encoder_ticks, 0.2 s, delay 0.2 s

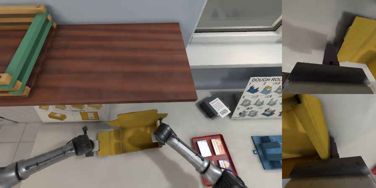R joints 11 21 -50 99 22 -89 42, 345 -107 19, 0 0 -100, 13 -99 0, 10. L joints 19 53 -72 109 37 -67 71, 289 273 20, 0 0 -100, 18 -98 0, 0. Torso joints 516. Base. Head 0 63. Camera 223 0 846, 45 0 -89, 0 -100 0
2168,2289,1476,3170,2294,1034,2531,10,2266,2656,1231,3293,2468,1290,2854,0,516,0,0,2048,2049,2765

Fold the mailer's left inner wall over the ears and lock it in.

2164,2287,1476,3164,2290,1042,2535,7,2290,2629,1234,3296,2479,1253,2842,0,516,0,0,2048,2048,2765
